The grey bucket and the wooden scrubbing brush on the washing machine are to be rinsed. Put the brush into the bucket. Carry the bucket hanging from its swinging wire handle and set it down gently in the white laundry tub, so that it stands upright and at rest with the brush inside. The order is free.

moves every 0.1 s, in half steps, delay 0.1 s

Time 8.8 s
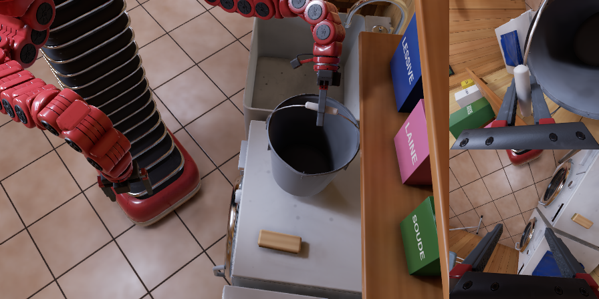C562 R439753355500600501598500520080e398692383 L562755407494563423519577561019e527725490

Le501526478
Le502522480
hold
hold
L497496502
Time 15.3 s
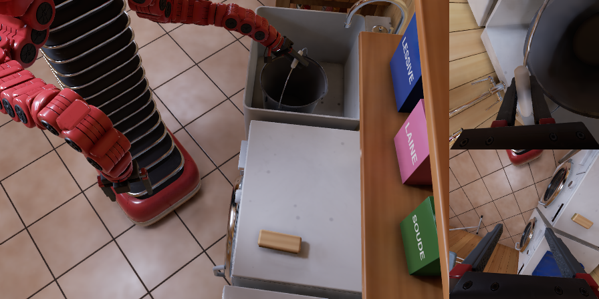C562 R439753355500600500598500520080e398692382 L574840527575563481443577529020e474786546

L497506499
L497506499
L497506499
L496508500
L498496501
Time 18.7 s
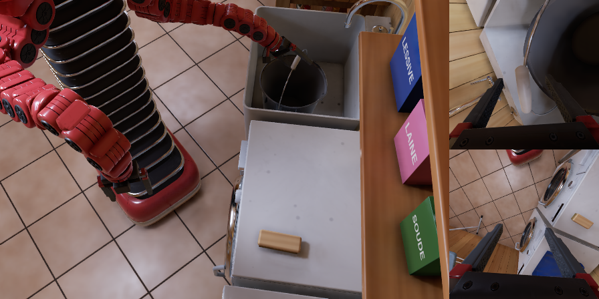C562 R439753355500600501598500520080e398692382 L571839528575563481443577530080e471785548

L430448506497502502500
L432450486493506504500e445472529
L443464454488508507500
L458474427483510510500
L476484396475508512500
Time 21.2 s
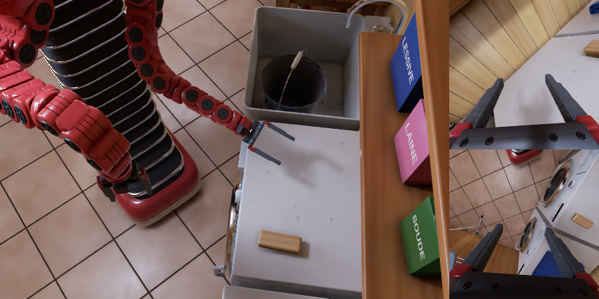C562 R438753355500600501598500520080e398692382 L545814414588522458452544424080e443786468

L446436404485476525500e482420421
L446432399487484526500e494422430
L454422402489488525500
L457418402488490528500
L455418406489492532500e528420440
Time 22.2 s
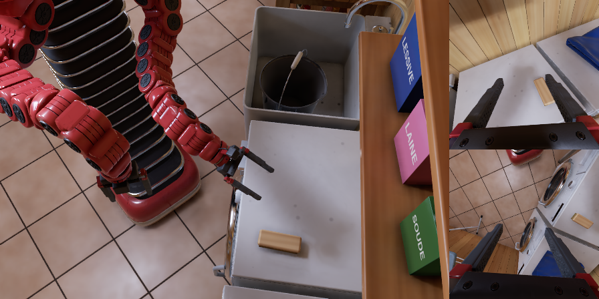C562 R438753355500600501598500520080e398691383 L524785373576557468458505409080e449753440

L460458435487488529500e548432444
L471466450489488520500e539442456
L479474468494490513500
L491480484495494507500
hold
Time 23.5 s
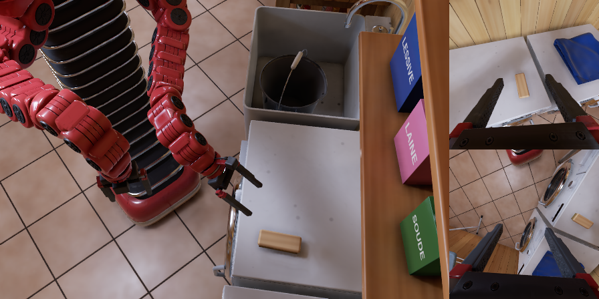C562 R438753355500600501598500520080e398691383 L518778362569565469466492406080e456741431

hold
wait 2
R499502503 L499500503
R499510503e505512497 L499510503e508510498
R500520504e505524497 L499522503e508522498
R500532504e505538497 L500534504e505536497
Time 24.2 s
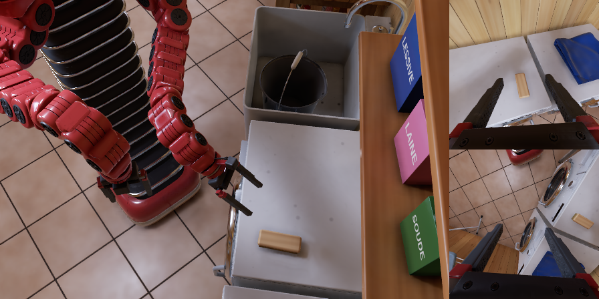C562 R438755355500600501598500520080e398693383 L518780362569565469466492406080e456743431

R499542503e503544498 L502542503e505542497
R499556503e503550498 L499554503e503550498
R499554503e503548498 L499552503e505550497
R500552504e503550498 L499552503e505550497
R500542504e503544498 L500542504e506544499
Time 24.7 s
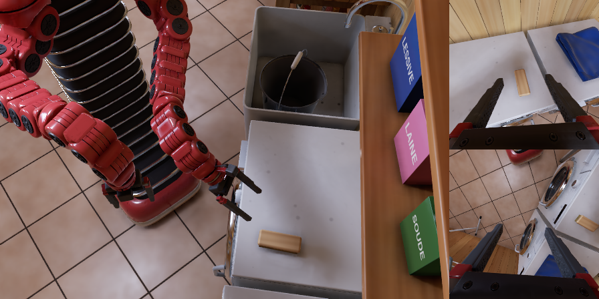C562 R438767355500600501598500520080e398703383 L518791362569565469466492406080e456753431

R500542504e503546498 L500542504e506544499
R500544504e505546497 L500542504e505546497
R500544504e505548497 L500544504e505546497
R499544503e503544498 L499544503e505544497
R499544503e503544498 L499544503e505544497
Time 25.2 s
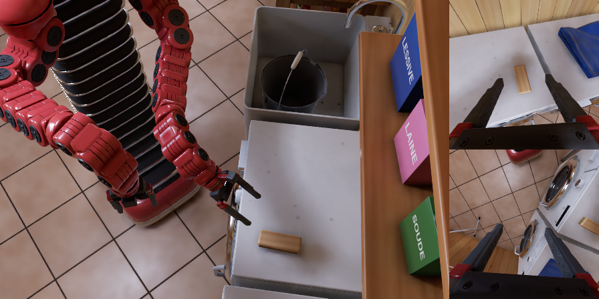C562 R438777355500600501598500520080e398714383 L518801362569565469466492406080e456764431

R499544503e503544498 L499544503e505544497
R500542504e503544498 L500542504e505544497
R500538504e503542498 L500540504e505542497
R500536504e503540498 L500536504e505540497
R499540503e503542498 L499540503e505542497
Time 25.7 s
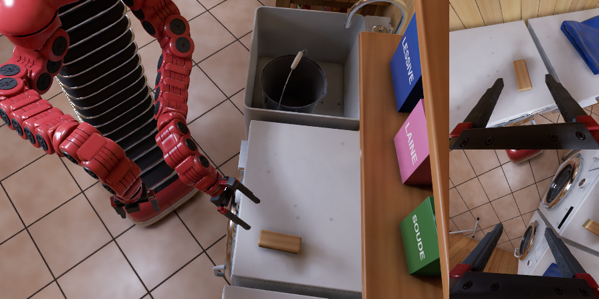C562 R438786355500600501598500520080e398723383 L518811362569565469466491406080e456773431

R499544503e505544497 L499542503e505544497
R499546503e503548498 L501546502e505546497
R499540503e503544498 L501540502e505542497
R499540503e503544498 L499540503e505542497
R499542503e503544498 L499542503e505544497
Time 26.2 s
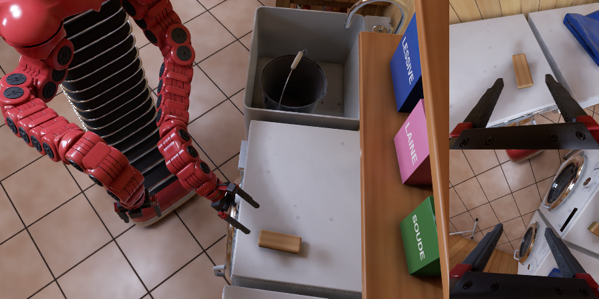C562 R438796355500600501598500520080e398733383 L518821362569565469466492406080e456783431

R500546504e505546497 L500546504e505548497
R500546504e503546498 L500544504e505546497
R499544503e503544498 L499542503e503544498
R499540503e503542498 L499540503e505542497
R499536503e505542497 L499538503e505542497
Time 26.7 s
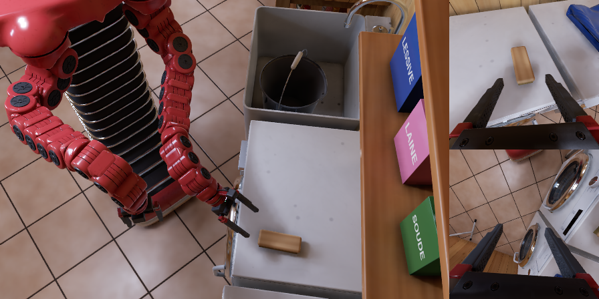C562 R438806355500600501598500520080e398743383 L518831362569565469466492406080e456793431

R500528504e505538497 L499530503e505536497
R500518504e505526497 L499518503e505524497
R501508502
hold
hold
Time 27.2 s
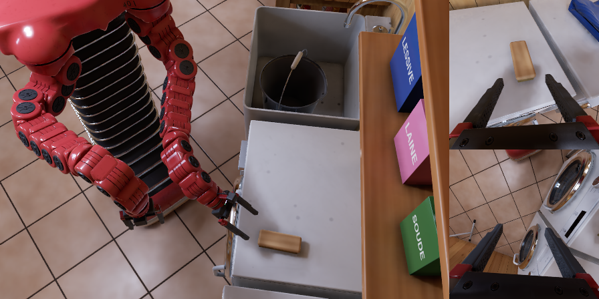C562 R438811355500600501598500520080e398749383 L518835362569565469466492406080e456798431

R499498503
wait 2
L508506498
L516514491500502500500
L531528482501504502500
L543540475
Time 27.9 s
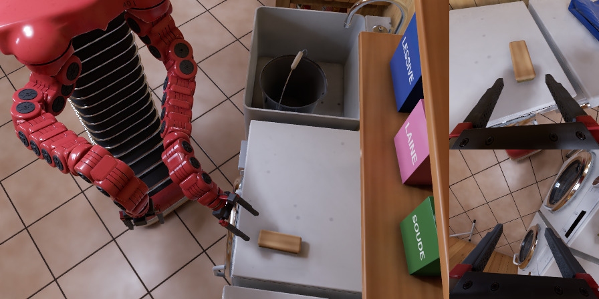C562 R438811355500600501598500520080e398748383 L519837361569565469465492407080e459798430

L552550474502504503500
L558552476501504502500
L554552485
L547542489
L534530494497502502500
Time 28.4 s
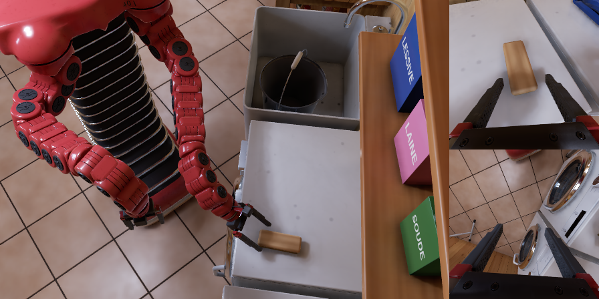C562 R438811355500600500598500520080e398749383 L531848355568566469463493407080e471794424

L523520500
hold
L504502502
hold
L499496503500500500460
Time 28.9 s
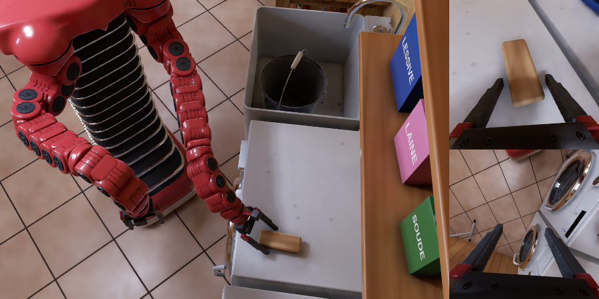C562 R438811355500600501598500520080e398749383 L535852354567567467463492408080e473794423

L500496504500500500460
L502498503500500500460
L502498503500500500460
L500498504500500500460
L499498503500500500490
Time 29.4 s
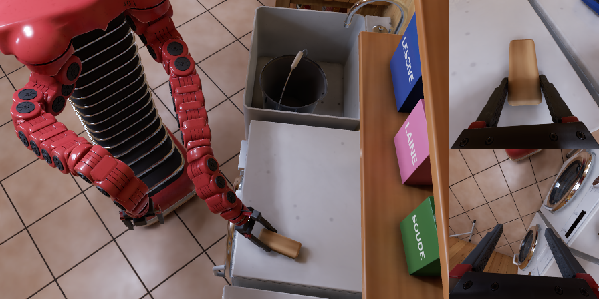C562 R438811355500600501598500520080e398749383 L535852354567567468463492407056e473793422

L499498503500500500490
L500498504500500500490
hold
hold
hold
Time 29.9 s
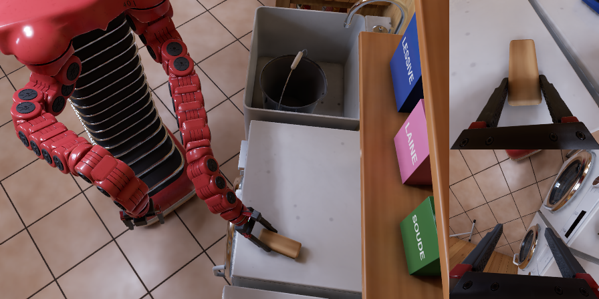C562 R438811355500600501598500520080e398749383 L535852354567567468463492407056e473793422

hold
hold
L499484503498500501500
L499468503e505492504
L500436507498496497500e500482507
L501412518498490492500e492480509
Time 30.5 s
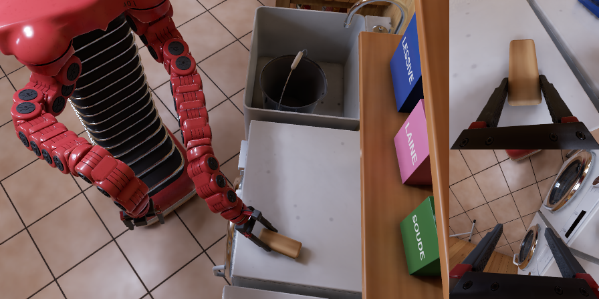C562 R438811355500600501598500520080e398749383 L535848354567567468464492407057e474792423

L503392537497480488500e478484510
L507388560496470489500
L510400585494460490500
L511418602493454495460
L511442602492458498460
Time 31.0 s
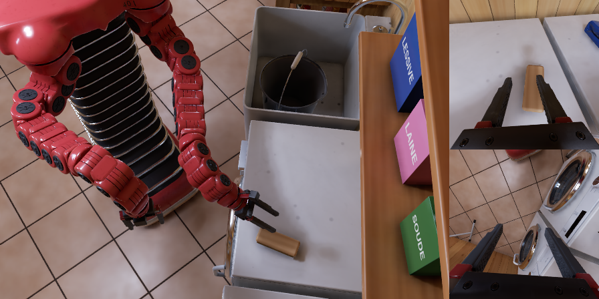C562 R438811355500600501598500520080e398749382 L537826367577561480483489402041e467791427

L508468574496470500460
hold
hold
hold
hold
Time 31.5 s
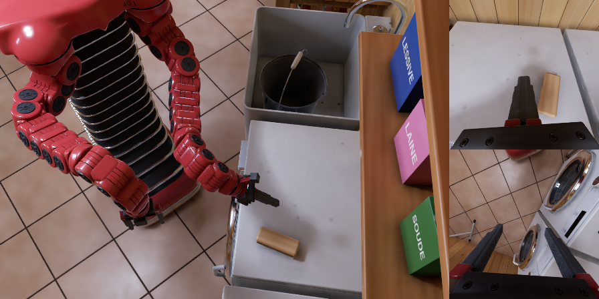C562 R438811355500600501598500520080e398749383 L538822376579561489496487401000e465791428

hold
L496502498500504500540
L491510492503508501540
L483522482505516501540
L476530475505522501540
L473534469505526501540
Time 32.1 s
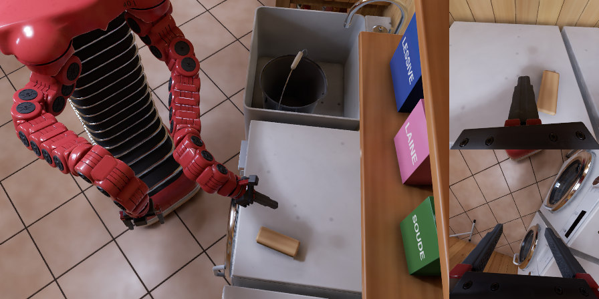C562 R438811355500600501598500520080e398749383 L536825373578561486491490401000e465793429

L472534468505526501540
L473536469508526502540
L471536470508526502540
L472538468508526502537
L473540465506526503500
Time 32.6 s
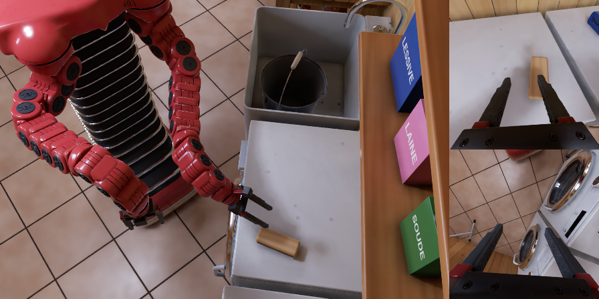C562 R438811355500600501598500520080e398749383 L530833366573563475472495404065e464795431

L487544466506524503500
L503550466505522501500
L519554468503516501500
L533550474
L540544477
